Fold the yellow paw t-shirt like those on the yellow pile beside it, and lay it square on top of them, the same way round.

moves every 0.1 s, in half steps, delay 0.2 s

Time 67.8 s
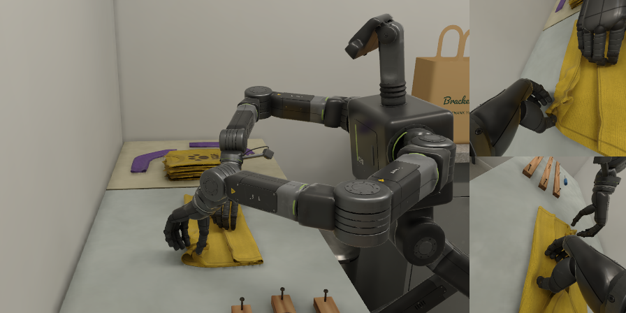C518 R502645545500600501485501401049t515515624i521579625m504579625r487579622l473582609e523582643 L478640500498600499575501434029t515475624i521431625m504430625r487430622l472428609e558588436

R501502501
hold
Rt500499500
hold
Rm501501500
hold
L503502503503500500500
L504506504
Ri499500501 L506510503
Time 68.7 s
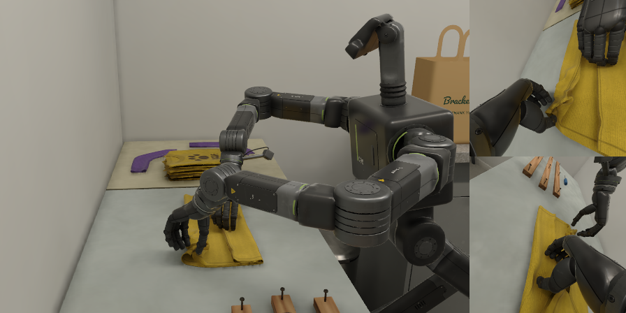C518 R502645545500600500485500401050t515514624i521579625m504579625r487579622l473582609e523583643 L478640500498600499575501434029t515475624i521431625m504430625r487430622l472428609e558588436

L506508503501500501500
L504508504503500500500
Rm499500501 L504506504
R501502501500500500500 L503504503
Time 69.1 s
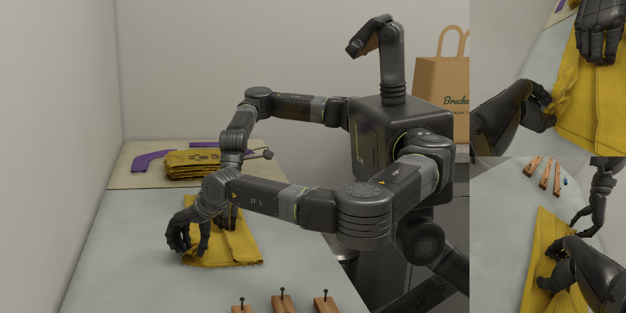C518 R502645545500600500485500401050t515514624i521579626m505579625r487579622l473582609e523583643 L479642501498600501575502434029t515475624i521431625m504430625r487430622l472428609e558589436

Ri500501499
hold
Ri501501499m500501500 Lt500499500i500501500m500502500r500502500l500502500
R501502501500500500500 Lt501491498i500503499r500506500l500505500
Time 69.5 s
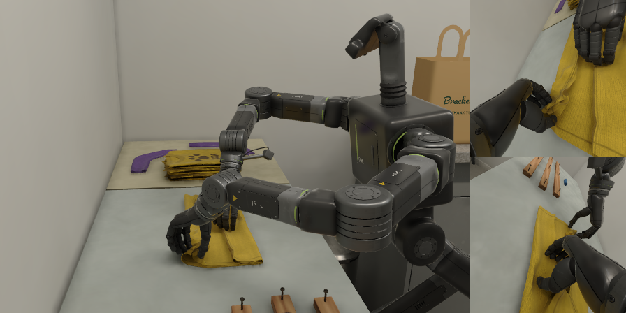C518 R502645545500600500486500401050t515514624i520579625m504579626r487579622l473582609e523583643 L479643501498600502575502434029t515475624i521431625m504430625r487430622l472428609e558590436

Lt502483496i500507499m500504499l500505500
Lt502479493i500510498m500505498l500504500
Ri500501501 Lt501484495m500505498r500502500l500503500
Li499506498m500504499r500503500l500503500
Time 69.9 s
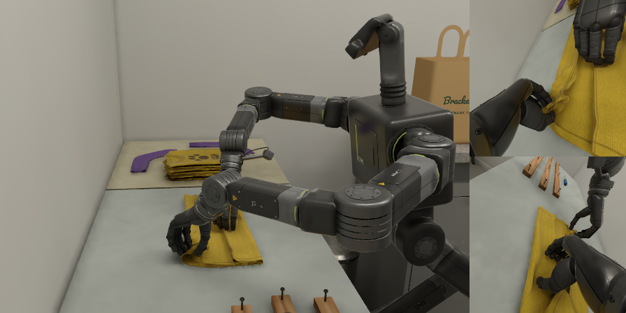C518 R502645545500600500486500401050t515514624i521579625m504579625r487579622l473582609e523583643 L479643501498600502575502434014t516463622i521436624m504434625r487435622l472433609e558590436

Lm500503500l500503500
Rt500501500m500501500 Lt500494499i500506499m500503500r500503500
Lt501494498m500503499l500502500
Lt501493497i500507498m500504499r500502500l500502500
Ri499500500m500501500 Lt501492497i499509497m500505499r500503500l500503500
hold
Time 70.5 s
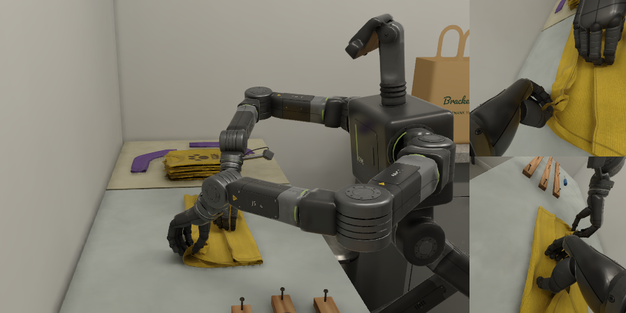C518 R502645545500600500485500401050t515514624i521579626m504579625r487579622l473582609e523583643 L479643501498600502575502434001t517455620i521440624m504439624r487440622l472438609e558590436

hold
Ri500500499 Lt501491496i500510497m500504499r500501500l500501500
hold
Ri501500500 Lt501490496
Lm500504498r500501500l501501500
Lm501505498
Rm500501501 Li500511497
Ll500501500
Lt501489496r500501500
Li499511496
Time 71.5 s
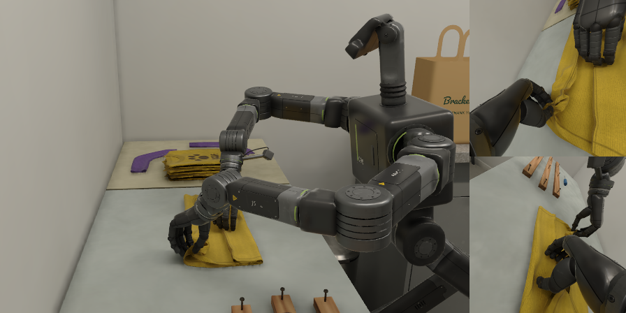C518 R502645545500600500485500401050t515514624i521579625m504579625r487579622l473582609e523583643 L479643501498600502575502434000t517455621i521440625m505441624r487443622l473441609e558590436

Ri500499500 Lt500488495m500505498r500501500l500501500
Lm500506498r500501500
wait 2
L501492499499506501500i499512496
L503486497499510504500t500488495
L503478494499516504500
R503502503 L504478493497518503500t501487495r500501500l500501500
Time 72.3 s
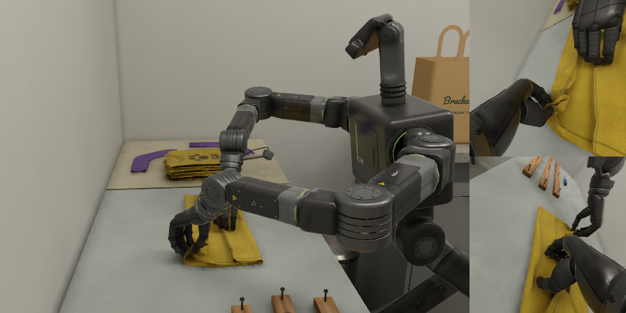C518 R502645545500600500485500401050t515514624i521579625m504579625r487579622l473582609e523583643 L479643501498600501573503432000t517455621i521440625m504441625r487445622l473443609e558590436

L503476491496520504500
Rt499501500 L505478491496522504500m500506498
Ri499500500 L507478490497524506500i499513495
L507480490499524504500
